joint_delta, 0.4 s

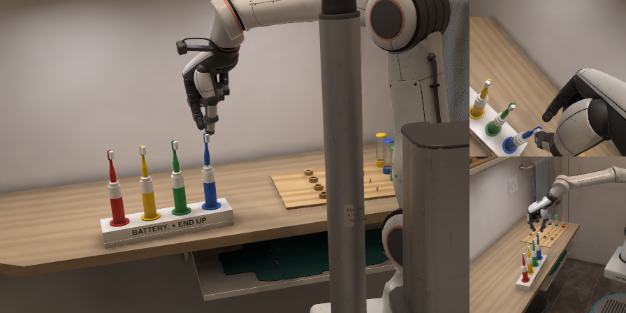R joints -37 0 97 -24 53 3, 540 356 243, 3 2 -100, 90 43 3, 9, tips 21 45 176, 22 88 178, 9 62 98, -14 57 86, -31 57 79. Torso joints 407. Camera -913 320 639, 95 -2 -31, -4 -100 -8

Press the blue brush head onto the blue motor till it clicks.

R500500492499511494501t500500500i500500500m500501505r500500507l501499504
